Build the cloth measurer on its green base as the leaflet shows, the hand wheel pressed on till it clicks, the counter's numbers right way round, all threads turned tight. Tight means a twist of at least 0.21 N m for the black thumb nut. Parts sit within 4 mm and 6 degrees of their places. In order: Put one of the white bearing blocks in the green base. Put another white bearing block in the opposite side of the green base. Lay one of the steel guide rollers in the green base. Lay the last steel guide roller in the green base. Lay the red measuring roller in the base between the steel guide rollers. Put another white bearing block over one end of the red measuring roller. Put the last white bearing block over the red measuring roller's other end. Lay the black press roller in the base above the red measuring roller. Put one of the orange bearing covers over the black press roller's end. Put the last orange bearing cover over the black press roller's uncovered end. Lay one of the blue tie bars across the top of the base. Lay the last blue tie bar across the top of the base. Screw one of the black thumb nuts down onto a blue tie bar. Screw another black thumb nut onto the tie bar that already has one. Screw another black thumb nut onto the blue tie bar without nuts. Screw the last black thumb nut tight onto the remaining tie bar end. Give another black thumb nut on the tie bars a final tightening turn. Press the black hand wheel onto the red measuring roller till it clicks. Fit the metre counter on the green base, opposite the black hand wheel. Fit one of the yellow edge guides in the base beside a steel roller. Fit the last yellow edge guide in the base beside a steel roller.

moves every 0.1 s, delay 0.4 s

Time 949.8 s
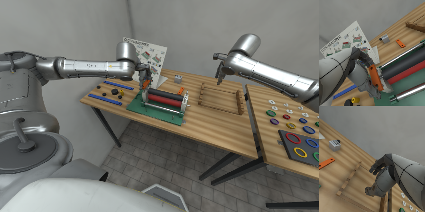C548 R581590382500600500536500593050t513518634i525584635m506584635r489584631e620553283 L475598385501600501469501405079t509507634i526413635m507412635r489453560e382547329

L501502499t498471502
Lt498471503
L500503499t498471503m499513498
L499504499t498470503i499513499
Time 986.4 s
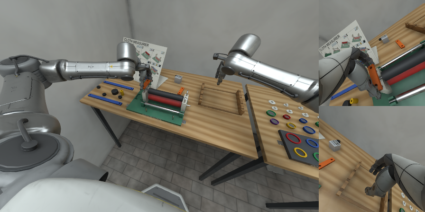C548 R581590382500600500536500593050t513518634i525584635m506584635r489584631e620553283 L476598385503600499469500405079t509507634i526412636m506411635r489453560e383550329

Lt501470503
Lt501470503
Lt501470503
L499500498t501470503
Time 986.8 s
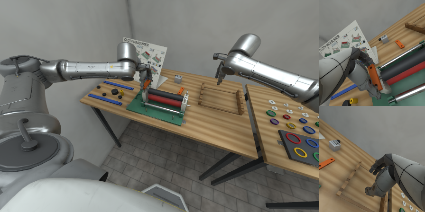C548 R581590382500600500536500593050t513518634i525584635m506584635r489584631e620553283 L476598385503600499469500405079t509507634i526412636m506411635r489453560e383551329

Lt501470503
L500500498t501470503
L500498497t501470503
L500499496t501470503
L500499497t501470503
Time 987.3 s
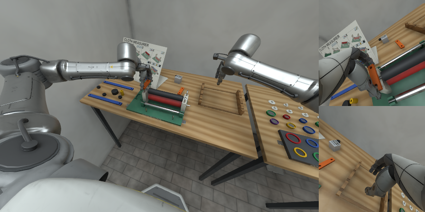C548 R581590382500600500536500593050t513518634i525584635m506584635r489584631e620553283 L476598385502600499469500405079t509507634i526412636m507411635r489453560e382550329

L499498498t501470503
Lt501470503
L500500498t501470503
L501502498t501470503
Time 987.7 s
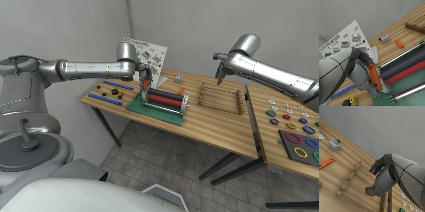C548 R581590382500600500536500593050t513518634i525584635m506584635r489584631e620553283 L476598384502600499469500405079t509507634i526412636m507411635r489453560e382550329

L501502499t501470503
L501502499t501470503
Lt501470503
L501501498t501470503
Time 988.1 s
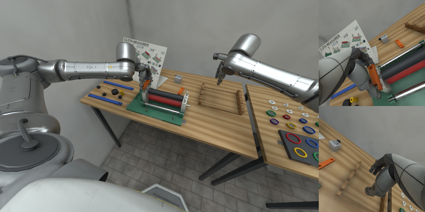C548 R581590382500600500536500593050t513518634i525584635m506584635r489584631e620553283 L476598384503600499469500405079t509507634i526412636m507411635r489453560e382550329

L500500498t501470503
Lt501470503
L499499498t501470503
Lt501470503
L499499498t501471503
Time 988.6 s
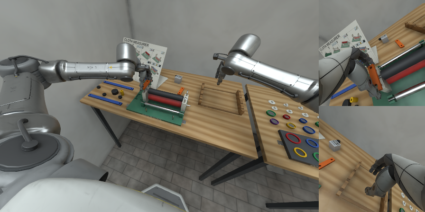C548 R581590382500600500536500593050t513518634i525584635m506584635r489584631e620553283 L476598384502600499469500405079t509507634i526412636m507411635r489453560e382550329

L498498498t501471503
L499498499t501471503
L500499500t501470503
Lt501470503
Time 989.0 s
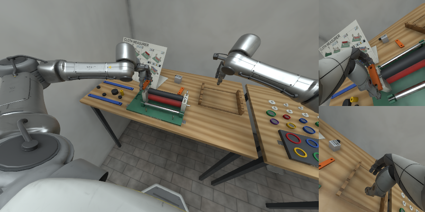C548 R581590382500600500536500593050t513518634i525584635m506584635r489584631e620553283 L475598384503600499469500405079t509507634i526412636m507411635r489453560e381550328

Lt501471503
Lt501471503
Lt501471503
L500498498t501471503
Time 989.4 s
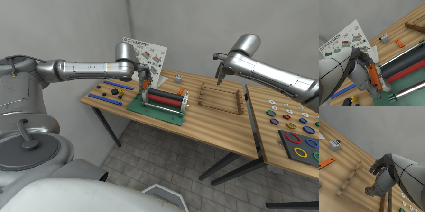C548 R581590382500600500536500593050t513518634i525584635m506584635r489584631e620553283 L475598384503600499469500405079t509507634i526412636m507411635r489453560e381550328

L500494498t501471503
L501491499t501471503
L501490499t501471503
L500491499t501471503
Lt501471503
Lt501471503
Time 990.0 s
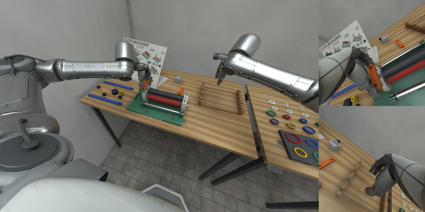C548 R581590382500600500536500593050t513518634i525584635m506584635r489584631e620553283 L475596384503600499469500405079t509507634i526412636m507411635r489453560e381549328

L501499498t501471503
Lt501471503
Lt501471503
L502501499t501471503
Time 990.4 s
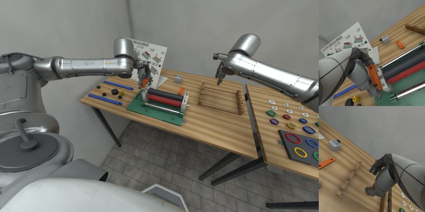C548 R581590382500600500536500593050t513518634i525584635m506584635r489584631e620553283 L475595384502600499469500405079t509507634i526412636m507411635r489453560e381548328

L503503500501500500500t501471503
L503504500t501471503
L502505499t501471503
L501505498t501471503
L501505498t501471503
L501505498t501471503
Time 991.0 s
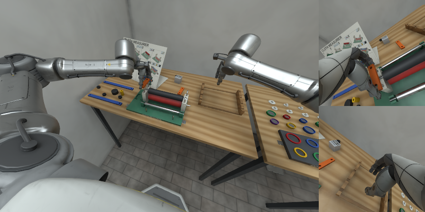C548 R581590382500600500536500593050t513518634i525584635m506584635r489584631e620553283 L476596385503600500469501405079t509507634i526412636m507411635r489453560e382549329

L500504498t501471503
L500505499t501471503
L500508499t501471503
L500510499t501470503
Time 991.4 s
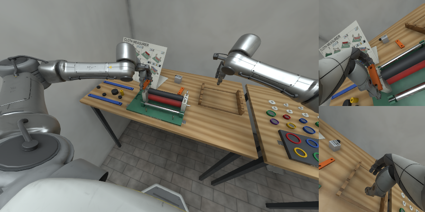C548 R581590382500600500536500593050t513518634i525584635m506584635r489584631e620553283 L476598384503600500469501405079t509507634i526412636m507411635r489453560e382551329

L500499499t501470503m500514497
Lt501467503
Lt501467503
Lt501467503i498514498
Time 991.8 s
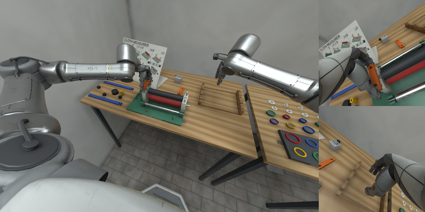C547 R581590382500600500536500593050t513518634i525584635m506584635r489584631e620554284 L476599385503600500469501405079t509508634i526413635m506412635r489453560e382552329

Lt501468503
Lt501468503
Lt501468503
L499500498t501468503
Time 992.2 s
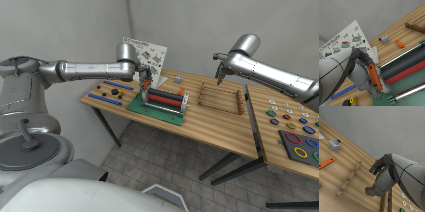C548 R581590382500600500536500593050t513518634i525584635m506584635r489584631e620553283 L476598385503600500469501405079t509507634i526412635m507411635r489453560e382551329

L499501498t501468503
L499501498t501468503
Lt501468503
L500502498t501468503
L501502498t501468503
L501502499t501468503
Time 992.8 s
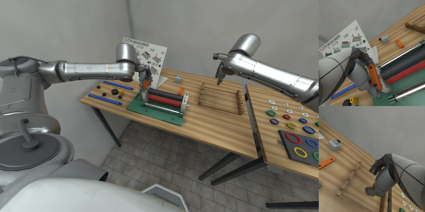C548 R581590382500600500536500593050t513518634i525584635m506584635r489584631e620553283 L475599385503600500469501405079t509507634i526412635m507411635r489453560e382551329

Lt501468503
L500503500t501468502
L499504500t501468502
L499506499t501468502
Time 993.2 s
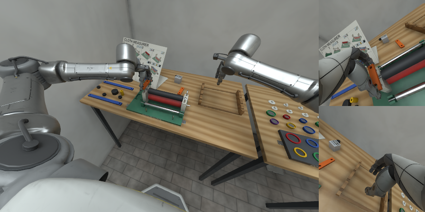C548 R581590382500600500536500593050t513518634i525584635m506584635r489584631e620553283 L476599385503600500469501405079t509507634i526412635m507411635r489453560e382551329

L500508499t501468503
L500510499t501468503
L500500500500500500500t501468503
Lt501467503
L500501499t501468503
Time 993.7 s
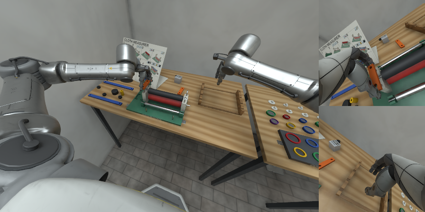C548 R581590382500600500536500593050t513518634i525584635m506584635r489584631e620553284 L476599385503600501469501405079t509507634i526413635m507412635r489453560e382552329

Lt501467503
Lt501468503
Lt501468503
Lt501468502
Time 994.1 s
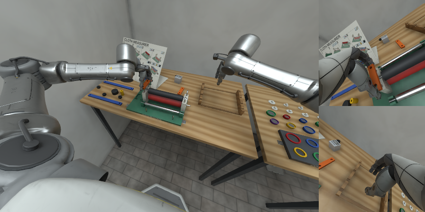C548 R581590382500600500536500593050t513518634i525584635m506584635r489584631e620553283 L476599385503600501469501405079t509507634i526412635m507411635r489453560e382551329

L500501499499500501500t501468502
Lt501468502
L500500498t500469502
Lt500469503
L501500498t500469503
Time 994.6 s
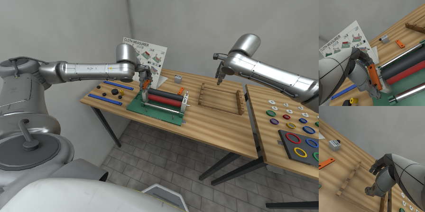C548 R581590382500600500536500593050t513518634i525584635m506584635r489584631e620553283 L476599385502600500469501405079t509507634i526412635m507411635r489453560e382551329

L500499499t500469503
L499498499t500469502
Lt500469502
L501498500t500469503
Lt500469503
L502499499t500469503
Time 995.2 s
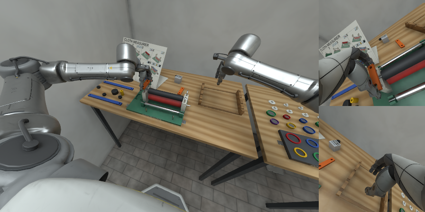C548 R581590382500600500536500593050t513518634i525584635m506584635r489584631e620553283 L475599385502600500469501405079t509507634i526412635m507411635r489453560e382551329

L501500499t500469503
L500501499t500469503
L500502499t500468503
L500502498t500468503
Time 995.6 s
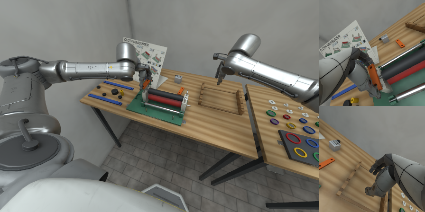C548 R581590382500600500536500593050t513518634i525584635m506584635r489584631e620553283 L476598385502600500469500405079t509507634i526412635m507411635r489453560e382551329

Lt500468503
L500501499t500469503
L501500499t500469503
L502500498t500468503
